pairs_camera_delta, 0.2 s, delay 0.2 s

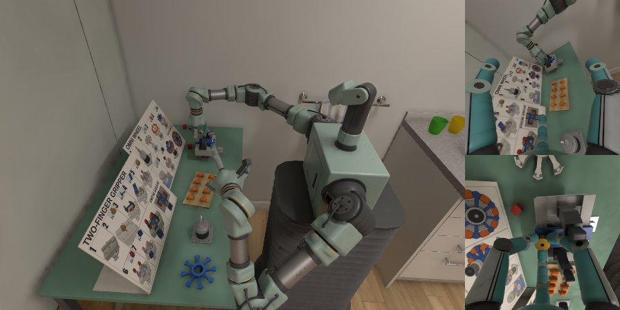R -180 -91 1396, -2 78 62, 80 38 -45, 19, tips 0 -16 146, 14 8 146, -16 10 146. L -31 41 893, -18 -42 89, 98 4 21, 142, tips 0 82 147, 71 -41 147, -71 -41 147. Base. Camera 1711, 3 -78 -62

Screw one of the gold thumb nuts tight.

R: position x=+1 y=+0 z=+0 rotation rx=-0.6 ry=+15.1 rz=+11.9 grip=-15 thumb thumb_x=+0 thumb_y=+18 thumb_z=-10 index index_x=-21 index_y=-12 index_z=-14 middle middle_x=+22 middle_y=-13 middle_z=-13 | L: position x=+0 y=+0 z=+0 | base forward=+0 left=+0 turn_left=+0.0
